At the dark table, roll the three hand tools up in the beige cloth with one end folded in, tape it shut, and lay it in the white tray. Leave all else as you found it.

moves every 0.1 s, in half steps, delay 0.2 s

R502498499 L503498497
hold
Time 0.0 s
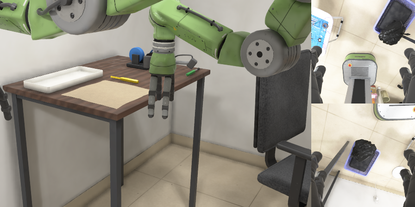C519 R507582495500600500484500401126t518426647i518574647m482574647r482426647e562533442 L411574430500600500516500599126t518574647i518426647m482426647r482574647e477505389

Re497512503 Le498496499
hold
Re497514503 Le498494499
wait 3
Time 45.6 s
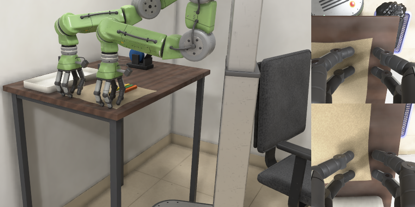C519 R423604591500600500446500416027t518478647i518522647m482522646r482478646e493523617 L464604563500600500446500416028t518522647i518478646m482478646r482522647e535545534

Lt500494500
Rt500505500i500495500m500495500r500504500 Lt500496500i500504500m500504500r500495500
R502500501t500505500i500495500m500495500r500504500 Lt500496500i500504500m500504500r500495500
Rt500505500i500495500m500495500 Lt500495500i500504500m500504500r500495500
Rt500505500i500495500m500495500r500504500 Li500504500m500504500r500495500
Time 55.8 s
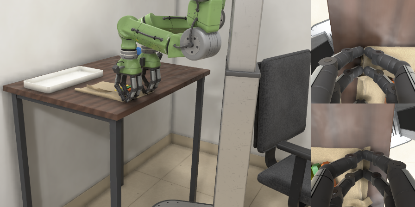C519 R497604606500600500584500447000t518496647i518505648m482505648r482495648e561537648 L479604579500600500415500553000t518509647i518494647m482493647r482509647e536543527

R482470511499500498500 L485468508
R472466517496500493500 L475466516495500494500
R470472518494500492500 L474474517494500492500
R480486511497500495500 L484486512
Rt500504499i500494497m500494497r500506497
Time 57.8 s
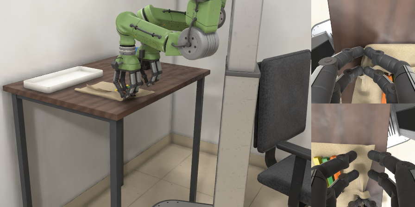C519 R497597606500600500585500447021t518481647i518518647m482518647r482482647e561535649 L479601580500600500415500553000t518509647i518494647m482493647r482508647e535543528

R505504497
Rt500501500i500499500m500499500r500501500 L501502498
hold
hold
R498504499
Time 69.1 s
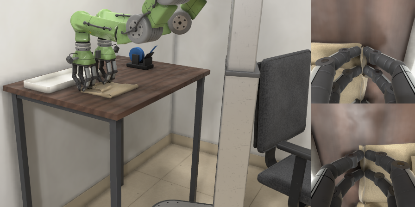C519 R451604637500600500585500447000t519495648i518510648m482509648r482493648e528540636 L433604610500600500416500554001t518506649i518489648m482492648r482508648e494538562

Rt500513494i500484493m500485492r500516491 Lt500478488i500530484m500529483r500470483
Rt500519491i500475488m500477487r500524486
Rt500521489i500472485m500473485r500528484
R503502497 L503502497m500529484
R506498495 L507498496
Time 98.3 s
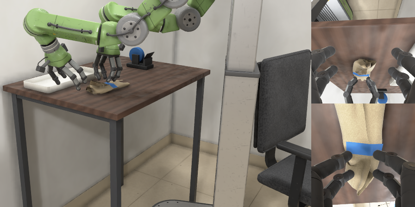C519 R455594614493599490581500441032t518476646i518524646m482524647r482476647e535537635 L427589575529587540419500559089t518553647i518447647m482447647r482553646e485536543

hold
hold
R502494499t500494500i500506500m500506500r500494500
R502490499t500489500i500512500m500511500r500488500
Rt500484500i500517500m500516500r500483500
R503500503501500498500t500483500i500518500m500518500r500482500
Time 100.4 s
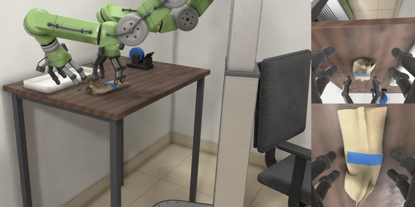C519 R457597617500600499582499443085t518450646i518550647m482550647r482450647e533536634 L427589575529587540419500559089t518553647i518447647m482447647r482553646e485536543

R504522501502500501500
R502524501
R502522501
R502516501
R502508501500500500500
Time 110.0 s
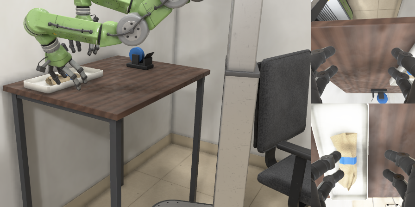C519 R429573643499600500586501449069t518457647i518542647m482542647r482458647e504523638 L427589576529587540419500559089t518553647i518447647m482447647r482553646e486536543

hold
hold
hold
hold
hold
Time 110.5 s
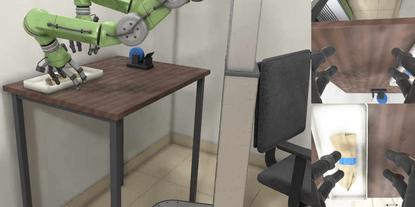C519 R429573643500600500586500449069t518457647i518542647m482542647r482458647e505523638 L427589576529587540419500559089t518553647i518447647m482447647r482553646e486536543

hold
hold
hold
hold
hold
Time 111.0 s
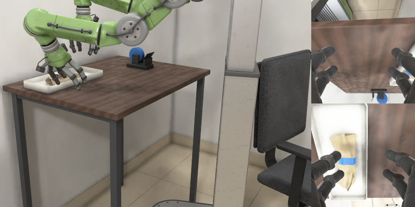C519 R429573643500600500586500449069t518457647i518542647m482542647r482458647e505523638 L427589576529587540419500559089t518553647i518447647m482447647r482553646e486536543

hold
hold
hold
hold
hold
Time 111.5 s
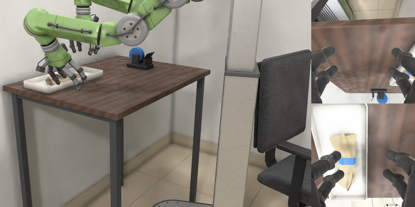C519 R429573643500600500586500449069t518457647i518542647m482542647r482458647e505523638 L427589576529587540419500559089t518553647i518447647m482447647r482553646e486536543

done
